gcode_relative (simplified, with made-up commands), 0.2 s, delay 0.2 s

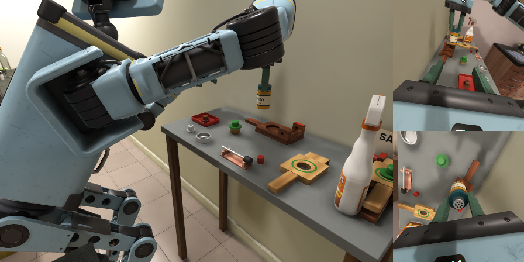R 606 -175 170, 0 0 -100, 71 70 0, 41. L 534 93 142, 13 -97 -19, -99 -13 0, 68. Base. Camera 61 -754 366, 40 82 -42, 89 -46 -4

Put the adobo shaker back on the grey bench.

T1 G91 G1 X14.6 Y-43.3 Z-4.2 A0.1 B0.1 C-1.8 S32.3
